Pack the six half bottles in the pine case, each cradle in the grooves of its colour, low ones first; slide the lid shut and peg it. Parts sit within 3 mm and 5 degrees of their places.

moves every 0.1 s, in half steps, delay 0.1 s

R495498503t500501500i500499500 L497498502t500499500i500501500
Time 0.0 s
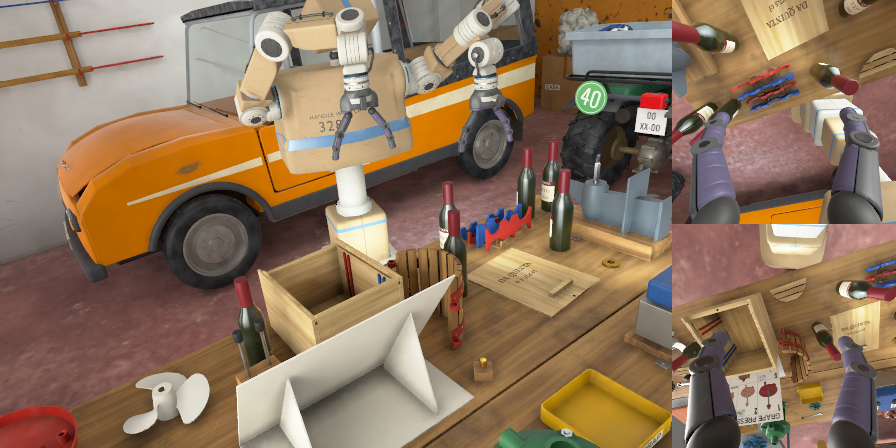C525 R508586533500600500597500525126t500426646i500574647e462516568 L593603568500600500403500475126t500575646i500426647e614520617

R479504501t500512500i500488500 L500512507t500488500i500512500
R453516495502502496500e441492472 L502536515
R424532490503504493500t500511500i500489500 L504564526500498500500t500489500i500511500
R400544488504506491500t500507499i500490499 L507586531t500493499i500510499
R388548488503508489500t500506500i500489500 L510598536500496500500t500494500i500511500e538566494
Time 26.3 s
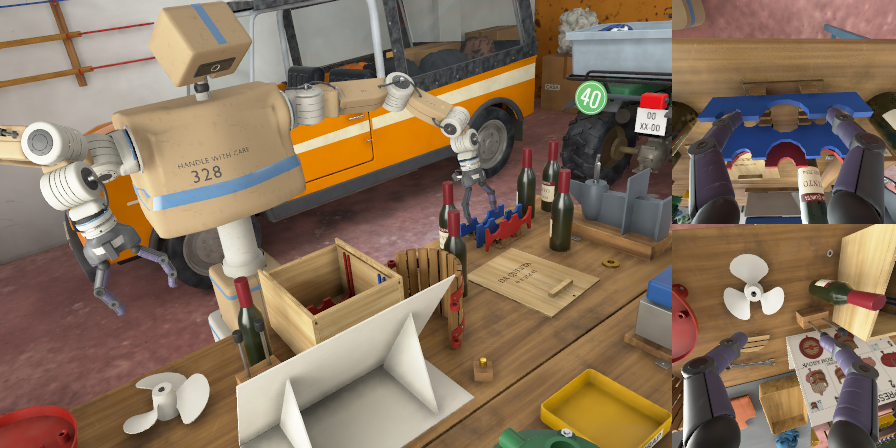C525 R396613435521598506590479539086t500449646i500551647e331533449 L597667594515596477583500556098t500557647i500443647e539569617

L497412479496496500500t500491500i500513500
L495402456489492502500t500489501i500515501
L492404432485490502500t500488501i500517501
L488414414481488504500t500487501i500518501
L484420403480488505500t500486500i500520500
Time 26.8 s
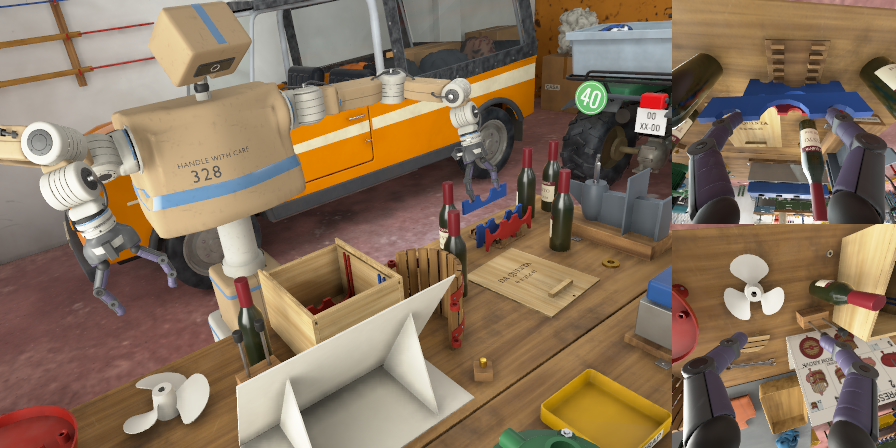C525 R396613435521598506590479539086t500449646i500551647e331533449 L596644582517594470579505561096t500557646i500444647e536566623

L478426401481488504500t500485500i500522500
L473428400481490504500
L469434402484492505500t500483500i500525500
L463436399484494505500
L457440397486494504500t500481500i500528499
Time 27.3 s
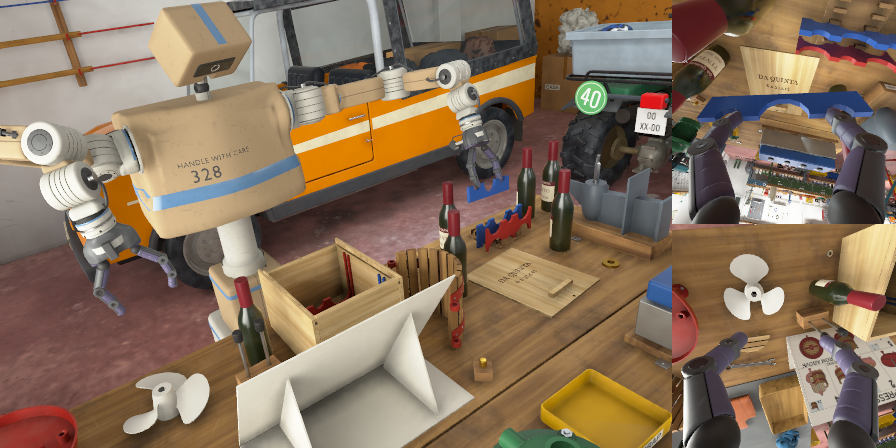C525 R396613435521598506590479539086t500449646i500551647e331533449 L590625554517589457572518567096t500556646i500444647e537563620

L450444397488496503500
L445448400490498503500
L440454403491500505500e514480454
L434458405492500502500
L427460406494502501500
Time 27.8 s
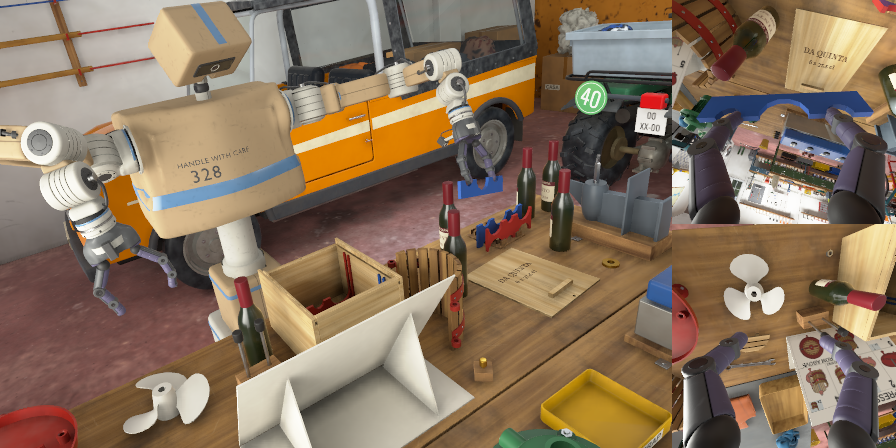C525 R396613435521598506590479539086t500449646i500551647e331533449 L576611526516585449569527567096t500556646i500444647e542560610

L421466407
L415472409499504503500
L411478413499504503500e506472420
L406484421502504503500e500470418
L400486427504504502500e491462407
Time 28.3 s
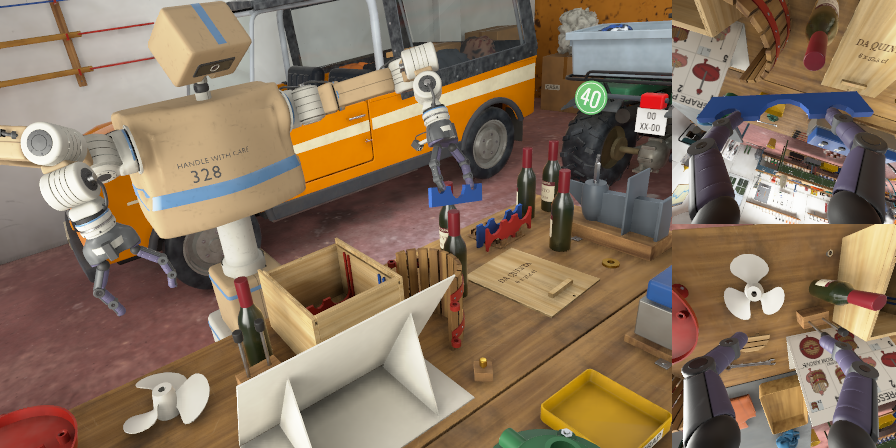C525 R396613435521598506590479539086t500449646i500551647e331533449 L554604501513585448570529565096t500556646i500444647e545553592

L396494432507506500500e481450406
L393498434509506499500e473452400
L390502440509504499500e461454395
L385510445512504500500e445448393
L387516451515504498500e431450392
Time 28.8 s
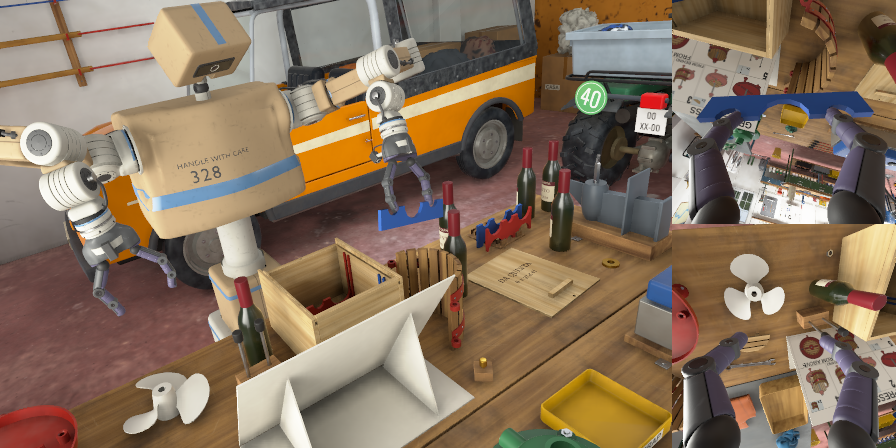C525 R396613435521598506590479539086t500449646i500551647e331533449 L526605482511589455573523564096t500556646i500444646e539541566

L383520456517502497500e415460390
L384528462519498496500e405474392
L387540467521496497500e390486394
L401554475523494496500e387504405
L418564484519492493500e398528419
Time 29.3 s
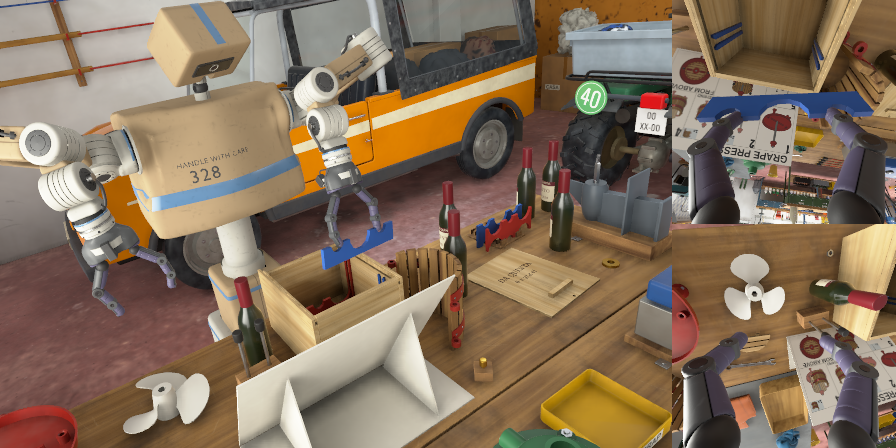C525 R396613435521598506590479539086t500449646i500551647e331533449 L495614471515595473573508568096t500556646i500444646e515531536

L449560493513494495500e435538446
L477550500506498499500e467534468
L495526503e489520486
L500506504500500500500
Li500529499
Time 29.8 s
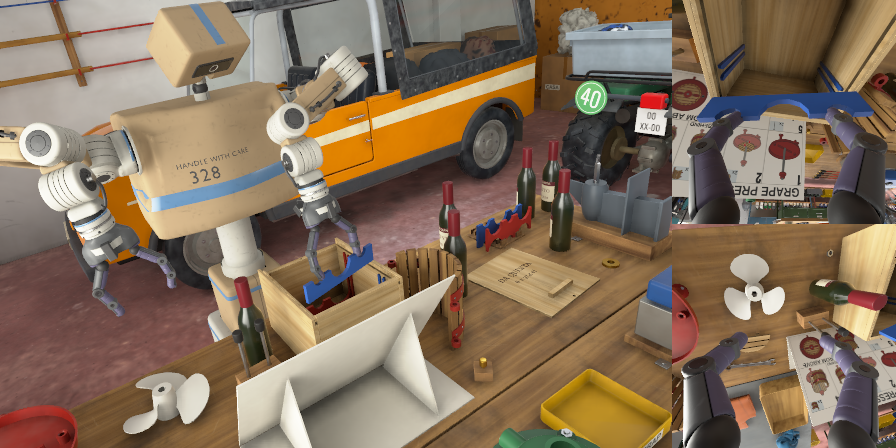C525 R396613435521598506590479539086t500449646i500551647e331533449 L486627469519597482570500571096t500556646i500444647e500538523

hold
hold
hold
L503498505
L506498506
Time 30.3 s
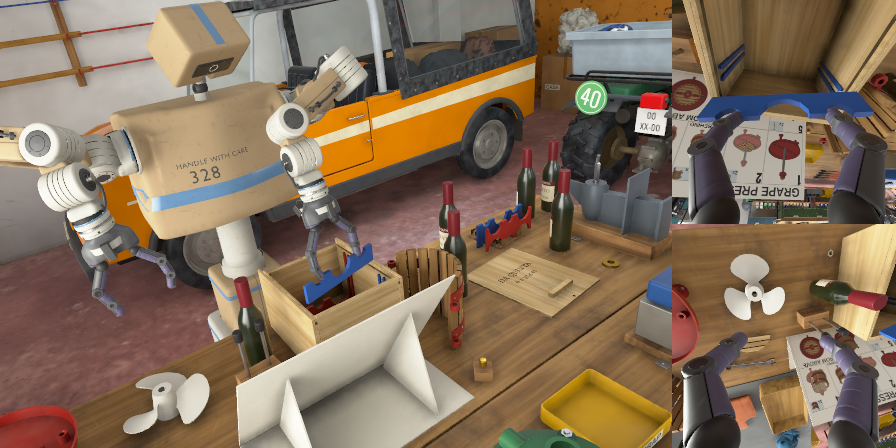C525 R396613435521598506590478539086t500449646i500551647e331533449 L486627469519597482570500571096t500556646i500444647e500538523

hold
hold
L499506505498500501500
L500516507496502500500
L501524506
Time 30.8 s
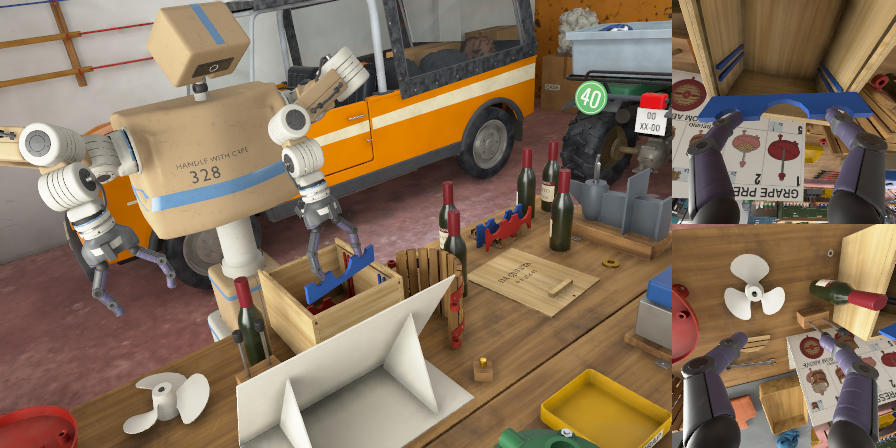C525 R396613435521598506590478539086t500449646i500551647e331533449 L486628469519596481570500571096t500556646i500444647e501538523

L500526504
L499522503
L499516503500502500500
L500508504500514500500
L502502503500526500500
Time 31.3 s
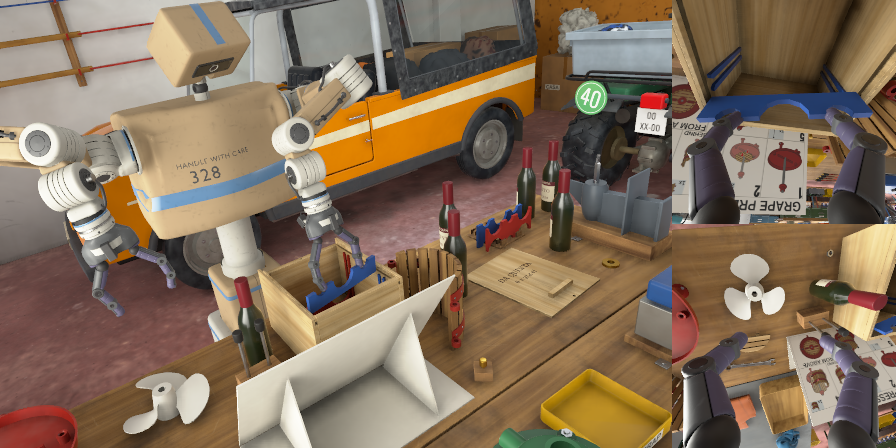C525 R396613435521598506590478539086t500449646i500551647e331533449 L486635469518596480572501569095t500556646i500444647e502543522

L502498503498530501500
L503498505498526501500
L500498504500516500500
L499498503500508500500
L499502503
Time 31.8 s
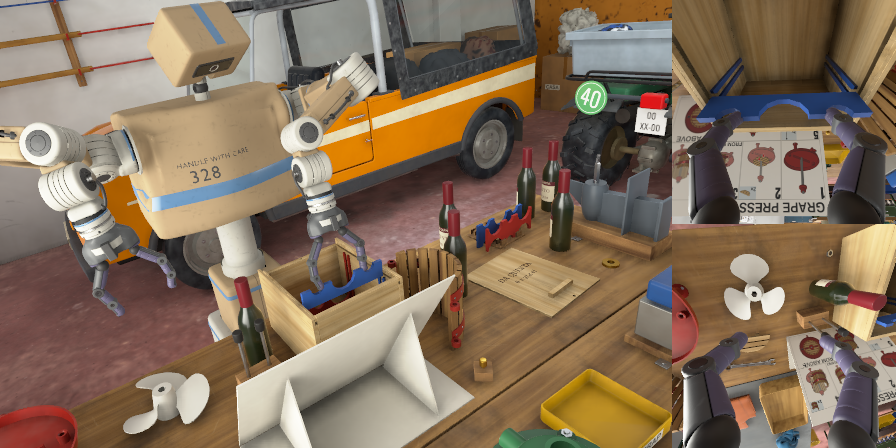C525 R396613435521598506590478539086t500449646i500551647e331533449 L486635470513596476585501553095t500556646i500444647e506542524

L502506503
L502510503
L500510504
L500506504
hold
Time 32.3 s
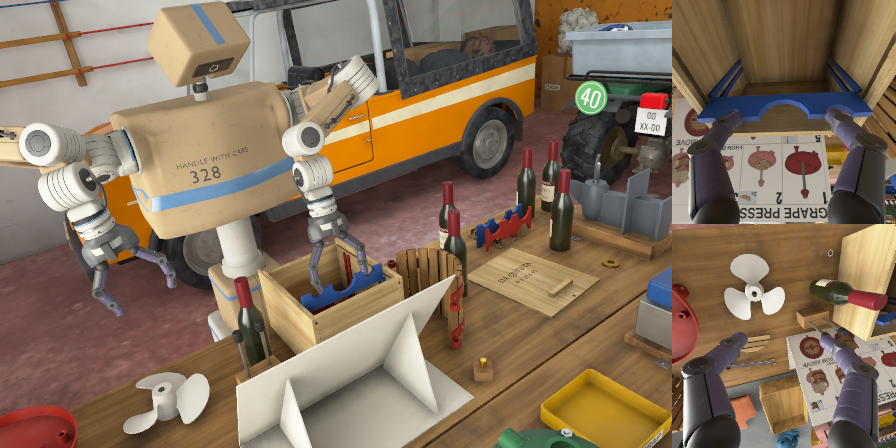C525 R396613435521598506590478539086t500449646i500551647e331533449 L486637469513596476585501552095t500556646i500444646e506544524

hold
hold
L501518502502502499500
L501542502
L499564503500502500500e495542487
L499576503e491552485
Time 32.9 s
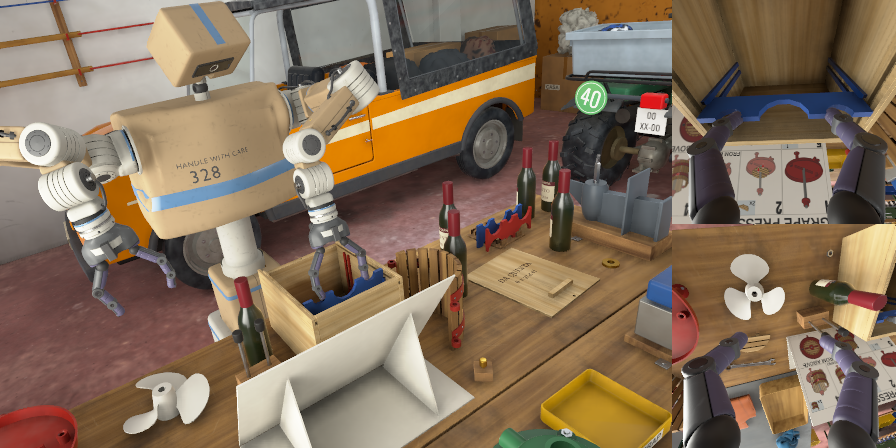C525 R396613435521598506590478539086t500449646i500551647e331533449 L486642469514596477585500552095t500556646i500444647e505547523

L501582502e492562486
L501584502e494566490
L501572502e495566496
L502560503e500560500
L502544503
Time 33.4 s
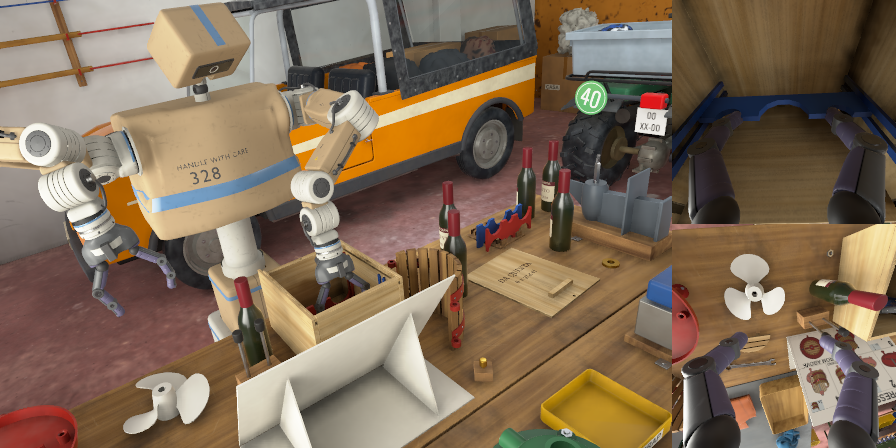C525 R396613435521598506590478539086t500449646i500551647e331534450 L486665469514596478585500552095t500556646i500444647e503564519

L501528502
L499510503
hold
hold
L501498502t500491501i500515501
Lt500501500i500500501
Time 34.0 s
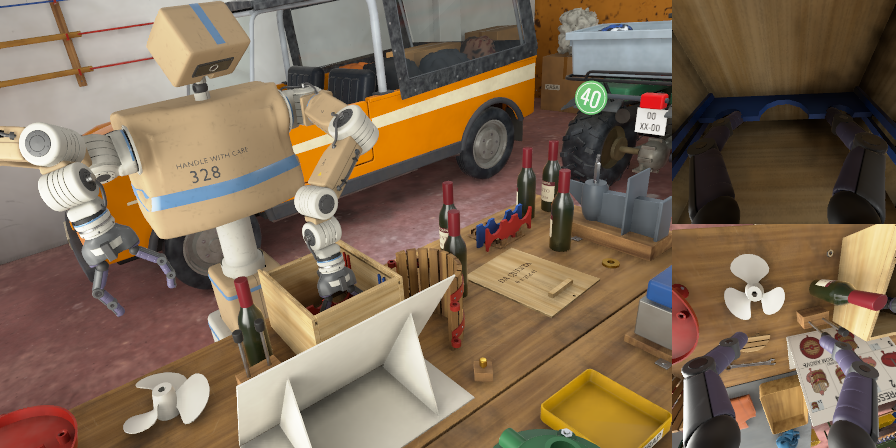C525 R396613435521598506590478539086t500449646i500551647e331533449 L486672469514596477585500552097t500557646i500443647e503570519

Lt500502500i500498500
Lt500504500i500496500
Lt500506500i500494500
Lt500506500i500494500
Lt500503500i500497500
hold
Lt500499500
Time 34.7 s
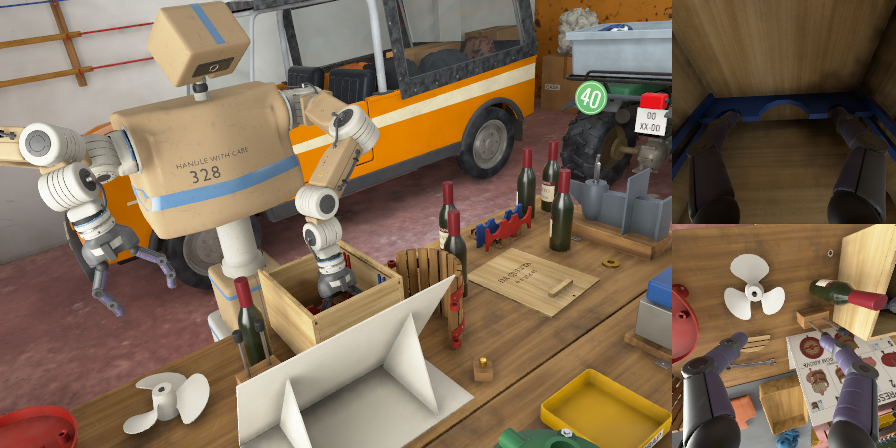C525 R396613435521598506590478539086t500449646i500551647e331533449 L486672469513596477586501551111t500564646i500437647e503570520

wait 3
L500478504498498501500
L500458504
L500440504
L499428503
L501408502
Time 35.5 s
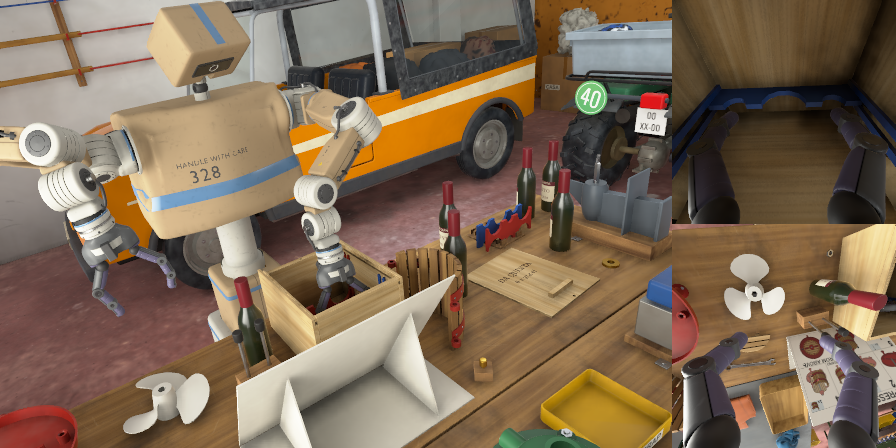C525 R396613435521598506590478539086t500449646i500551647e331533449 L486664469513596476585501552110t500564646i500437647e505564520

L498390501501500502500t500494500i500505500e503426510
L482394501504500511500t500488500i500511500e504428514
L465410500508498525500t500491500i500507500
L446438492511496542500t500498501i500506501
L434464488513494557500t500503500i500503500
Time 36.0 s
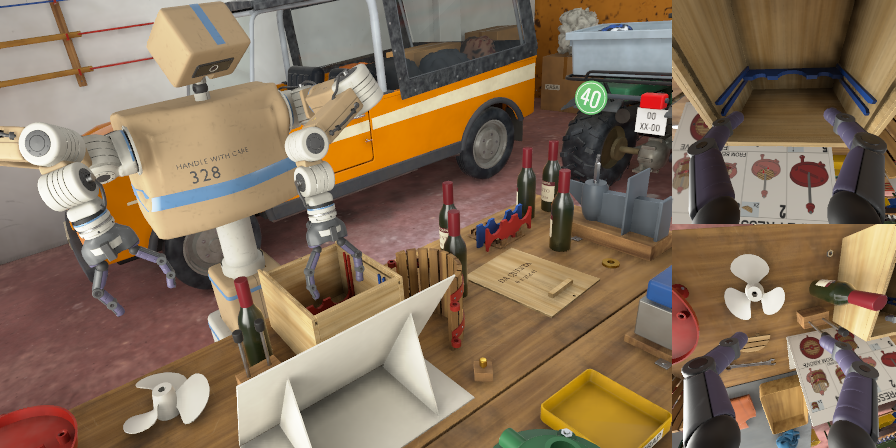C525 R396613435521598506590478539086t500449646i500551647e331533449 L482638469505598478585508553093t500554646i500445647e508547524

L434476488512492563500t500502500i500504500
L445476491512488563500t500498499
L456474493511484561500t500495500
L467474496509480562500t500493500i500509500
L485474502507474559500t500498500i500500499
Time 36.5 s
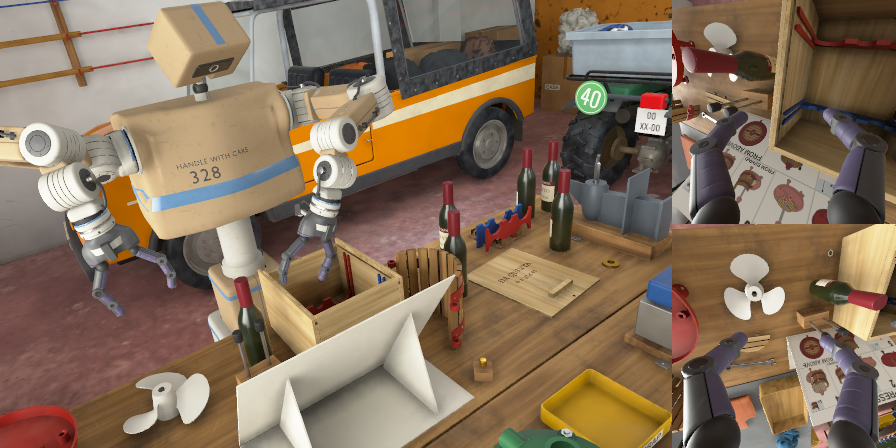C525 R396613435521598506590478539086t500449646i500551647e331533449 L465630466454588486564544563089t500554646i500449647e515556527

L502474508506470557500t500495500i500509500
L519474516505466555500t500501500i500496500
L534476522506460552500
L551482530504456549500e561572606
L562486537502454546500
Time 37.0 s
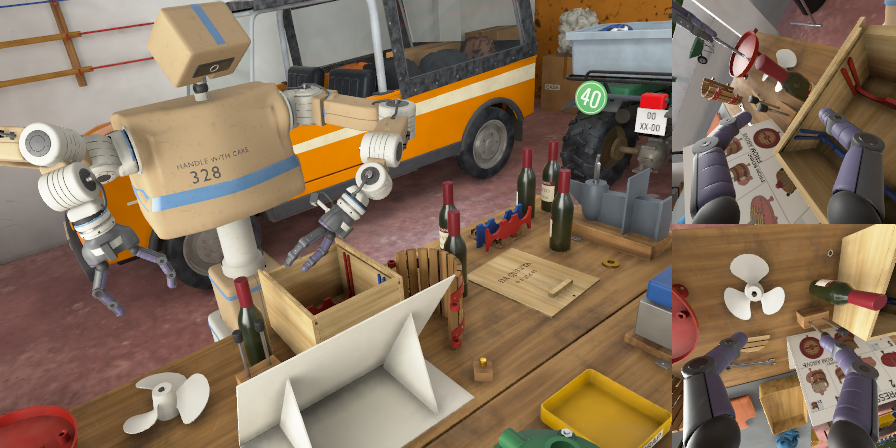C525 R396613435521598506590478539086t500449646i500551647e331533449 L466623467422555471514561578082t500550646i500452647e531575544

L572492546501452541500
L578500553503448540500
L582508558501448537500
L584514562499446533500
L586522565501444532500
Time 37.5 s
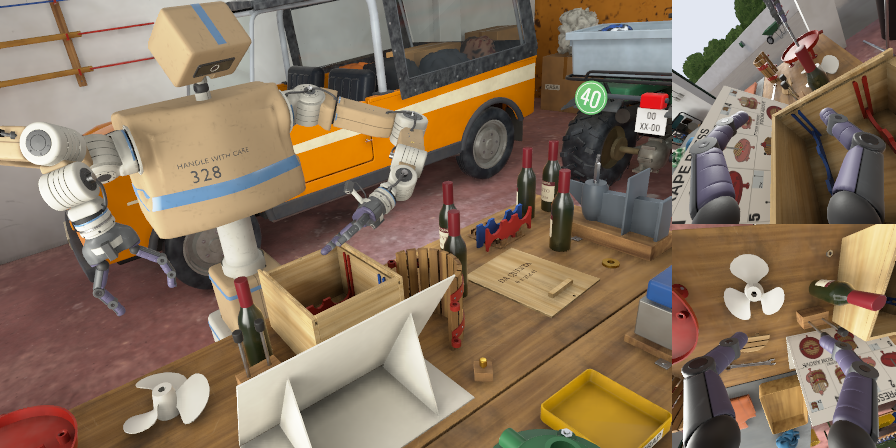C525 R396613435521598506590478539086t500449646i500551647e331533449 L486621479429527435455554571085t500551646i500449647e541590581

L586528570501442532500e488494612
L584532571499442529500
L581538573498442527500
L580546576498440527500
L576550576497440525500
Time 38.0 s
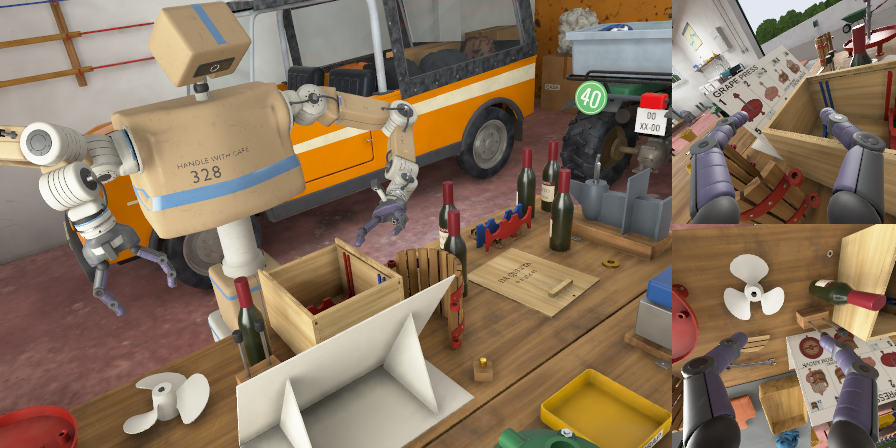C525 R396613435521598506590478539086t500449646i500551647e331533449 L511629497467512406413535535086t500551646i500449647e537589610

L574556577497440525500
L571562576496440524500
L568566574494442522500
L565570570493442520500
L563572562495444519500
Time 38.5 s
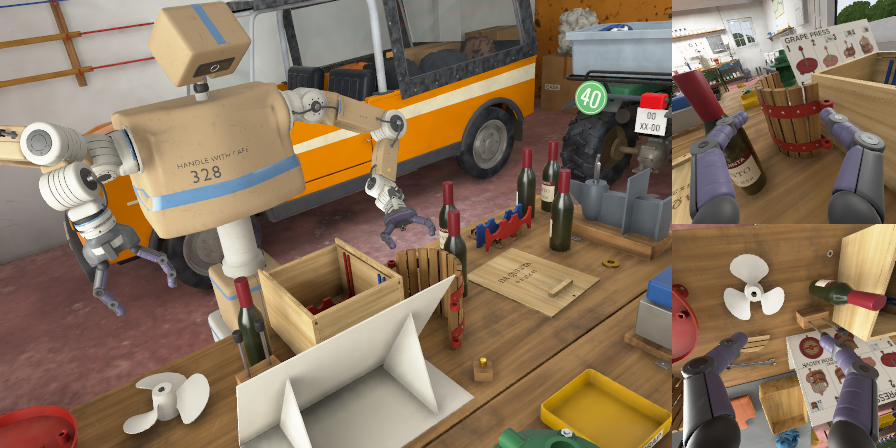C525 R396613435521598506590478539086t500449646i500551647e331533449 L533644517517506402402514484086t500551646i500449647e529597619

L557570552496450516500
L547556528496462512500e462556483
L533538504498476508500
L517520497
L504506500500494500500
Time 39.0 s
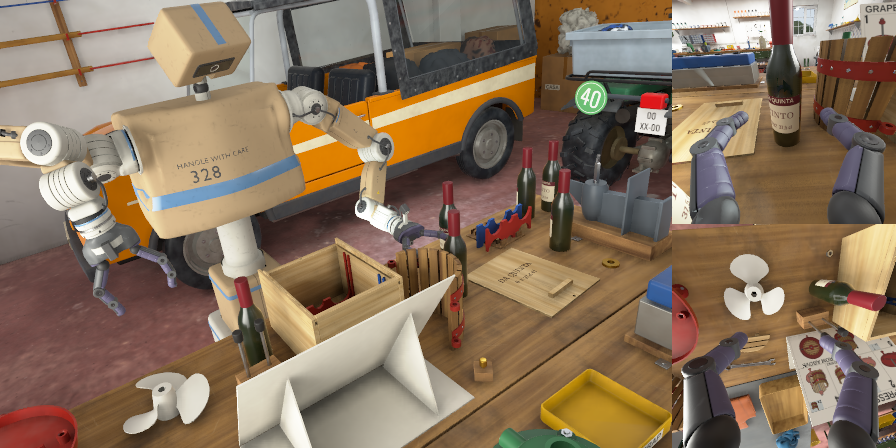C525 R396613435521598506590479539086t500449646i500551647e331533449 L548660527551507414414500449086t500551646i500449647e519612617

L498500501
hold
hold
hold
L497498499
L495498499
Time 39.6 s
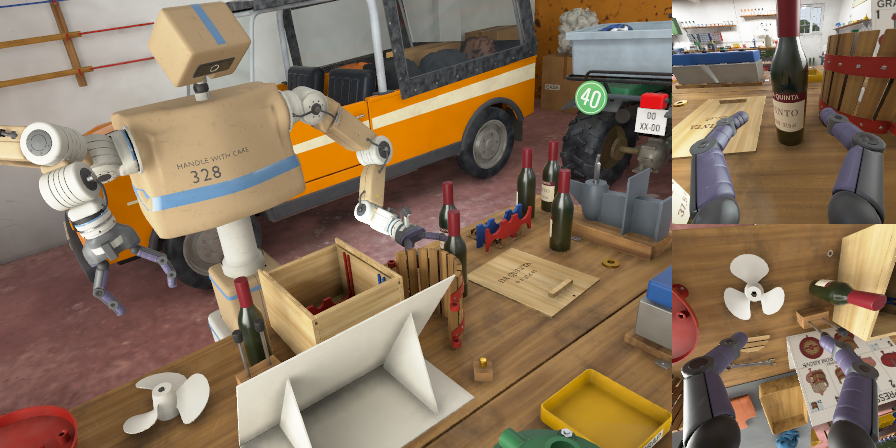C525 R396613435521598506590479539086t500449646i500551647e331533449 L549661527554507416416500446086t500551646i500449647e518613616

hold
L498498501
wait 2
L506498478500502500500t500494500i500504500
L514498457
L520500451i500505500
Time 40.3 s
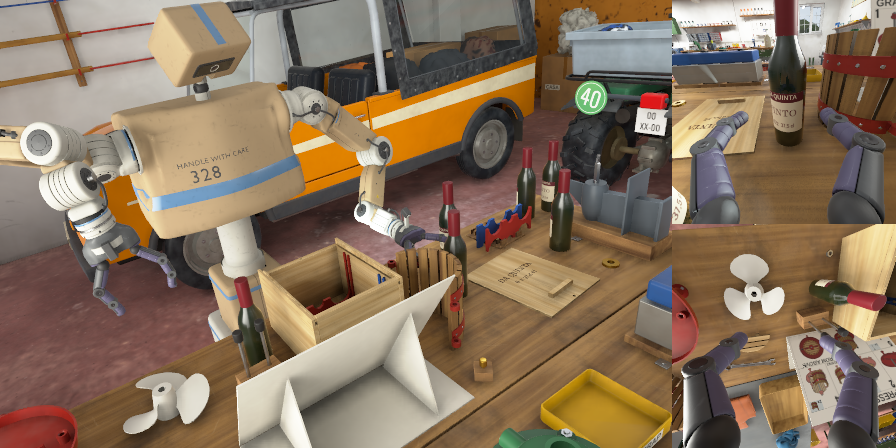C525 R396613435521598506590479539086t500449646i500551647e331533449 L549661525553507415415500447084t500551646i500449647e518614615

L522500454i500504500
L523500461
L520500467t500504500i500501500
L510498482t500494500i500514499
Lt500499500i500501500
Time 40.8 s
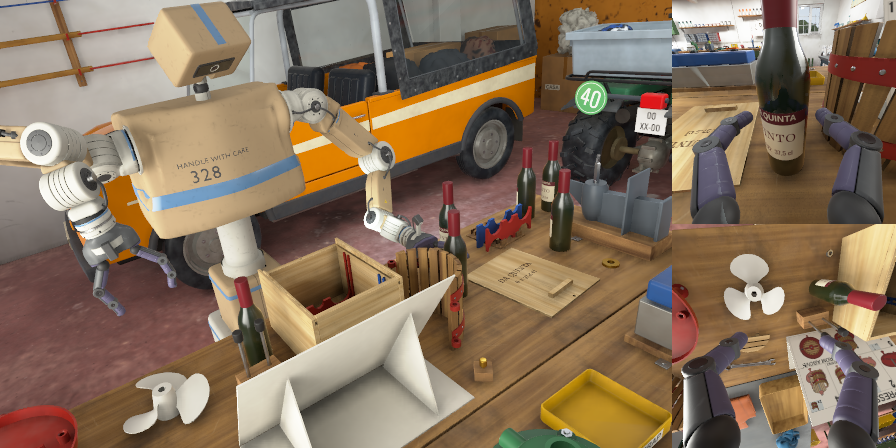C525 R396613435521598506590479539086t500449646i500551647e331533449 L555662513553507415415500447075t500546646i500455647e519617608

L498496501t500489499i500515498
Lt500496500i500505500
Lt500488500i500512500
Lt500488500i500499500
L498498501t500498500i500504500
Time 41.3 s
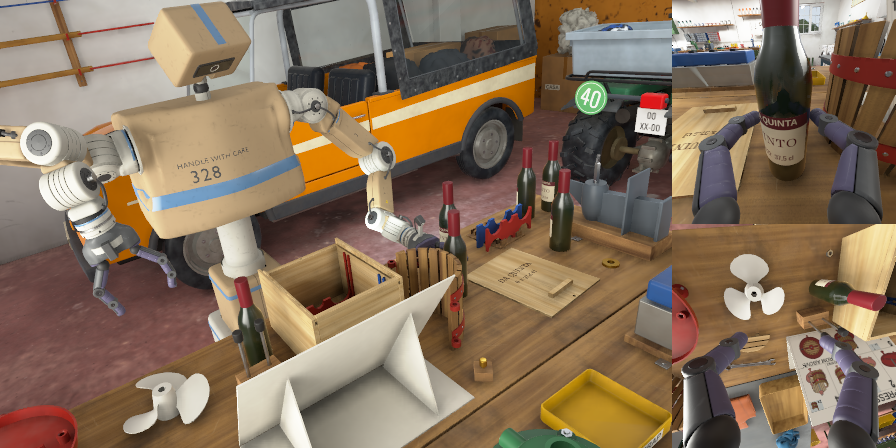C525 R396613435521598506590479539086t500449646i500551647e331533449 L556662512553507415415500447055t500538646i500466646e519617608

Lt500487497i500524494
Lt500475492i500544483
Lt500467487i500551475
Li500549476
Lt500464486i500550475
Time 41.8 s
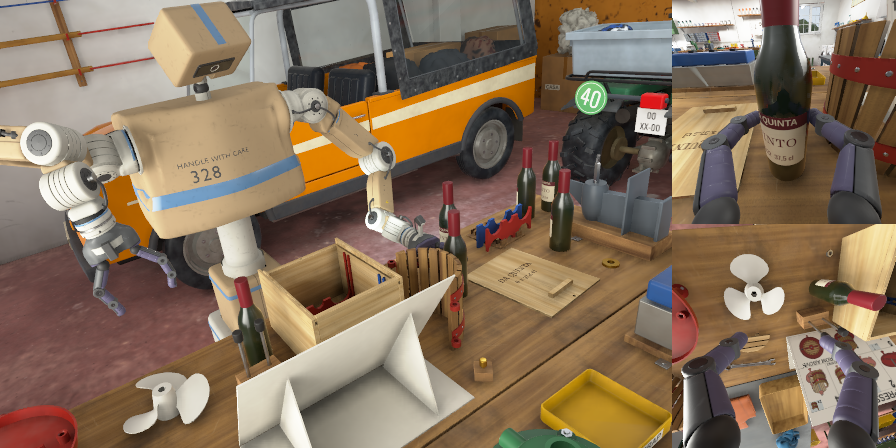C525 R396613435521598506590479539086t500449646i500551647e331533449 L556662512553507415415500447050t500534646i500468646e519617607

hold
Lt500465487
L499494503
L499474503
L497450502499502498500
L488424500501506486500e533460515
L475410501503512470500e533458515
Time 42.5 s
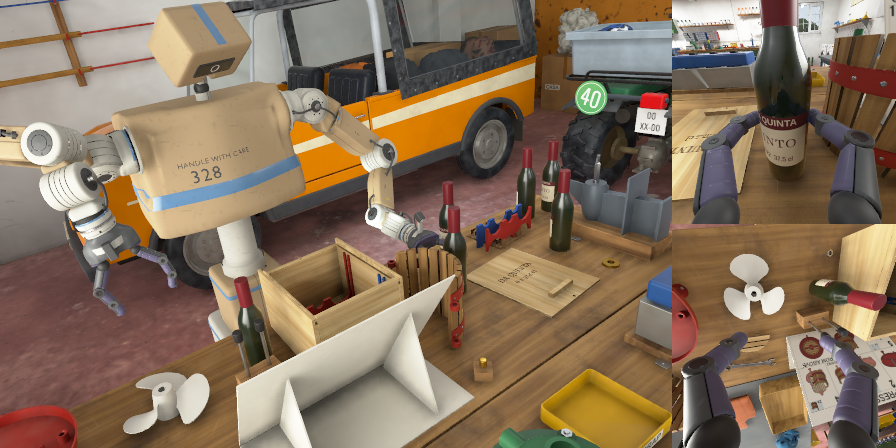C525 R396613435521598506590479539086t500449646i500551647e331533449 L556658512552507415415500448050t500534646i500467646e521614610

L459404501501516455500e520468514
L444404501498518443500e511478510
L442414500495516438500e505490504
L441424498491516435500e502498499
L439434499489516434500e501504495
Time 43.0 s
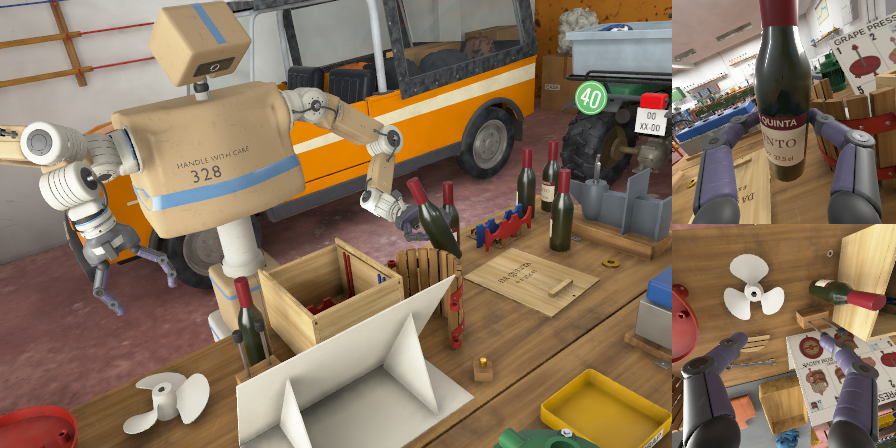C525 R396613435521598506590479539086t500449646i500551647e331533449 L544634512540489409417538459050t500534646i500467646e526606614

L440440501487514436500
L442446500485512437500
L442450497483512436500
L442456497484512438500
L444460496481512437500
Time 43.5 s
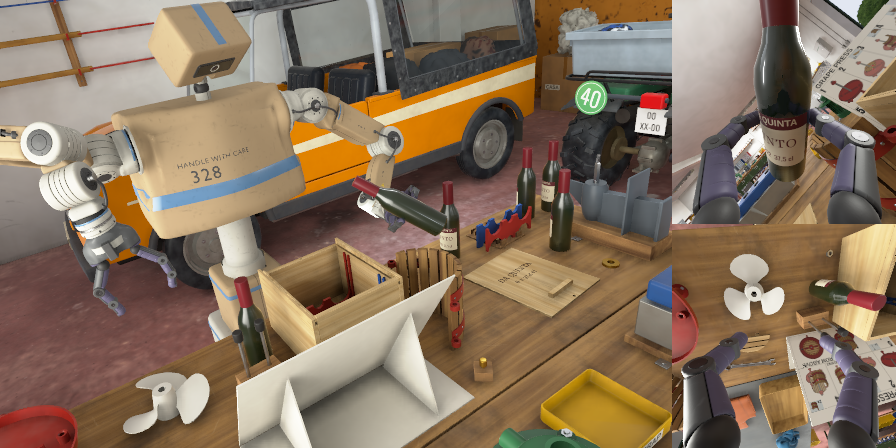C525 R396613435521598506590479539086t500449646i500551647e331533449 L528619512514462409448576461050t500534646i500468646e526606612

L447464497479512438500
L446466495479512438500
L449470496478512441500
L448472494477512439500
L449476493476512440500
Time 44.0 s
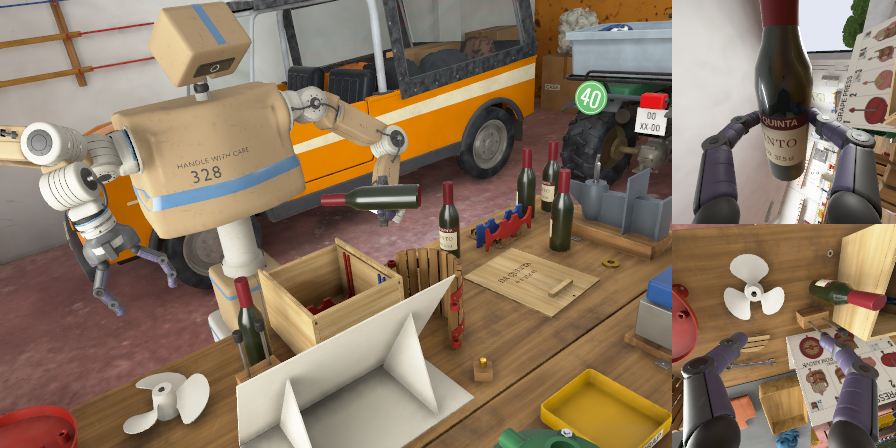C525 R396613435521598506590479539086t500449646i500551647e331533449 L512610511477448418492585449050t500535646i500468646e529605608

L451478492474512441500
L451480492475512443500e528470465
L450480490474512441500
L452482489472512442500
L452486489471512440500
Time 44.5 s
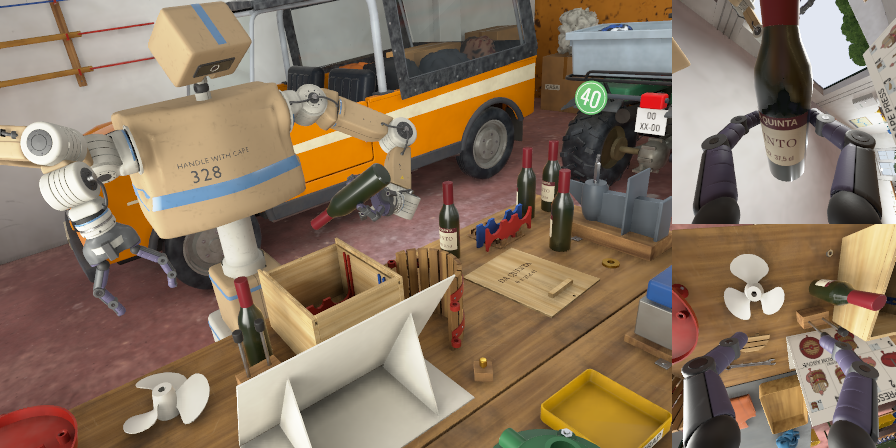C525 R396613435521598506590479539086t500449646i500551647e331533449 L498605509441454434528565429050t500535646i500468646e536598600

L452488489470514441500
L453490488471514443500
L454494486471514443500
L456496485470514446500
L456500482469516444500e515442447
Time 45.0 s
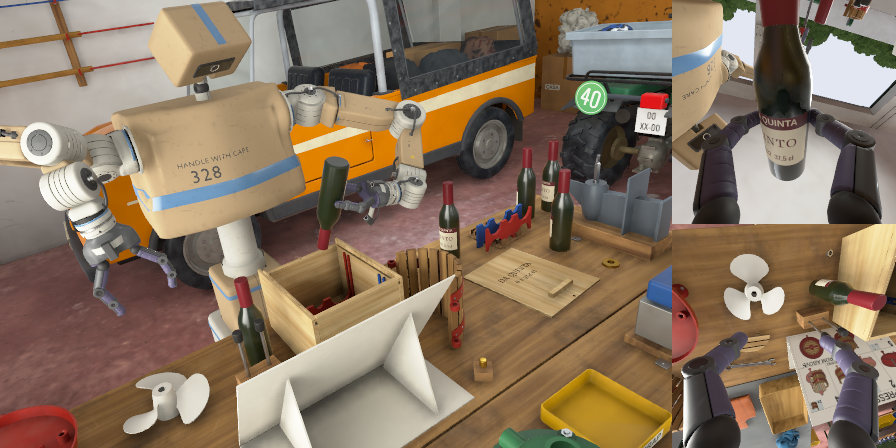C525 R396613435521598506590479539086t500449646i500551647e331533449 L485604506415477453543521412050t500534646i500468646e543585592

L459502482469518444500
L461504481467518445500
L461506481465518446500
L463510480464518447500
L467512480465520449500
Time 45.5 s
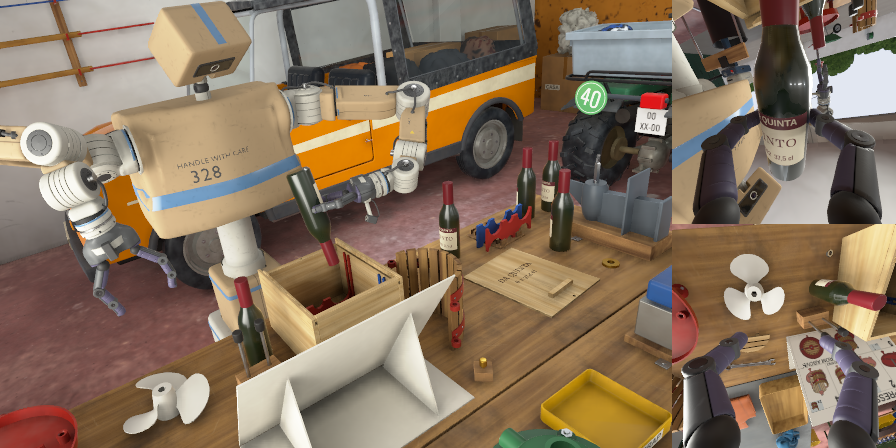C525 R396613435521598506590479539086t500449646i500551647e331533449 L474608501405513470526474407050t500534646i500468646e545570578

L469514476465522449500
L472516477466522451500e482440439
L474520476464522452500e475442438
L478524476463524450500
L483526475464524452500
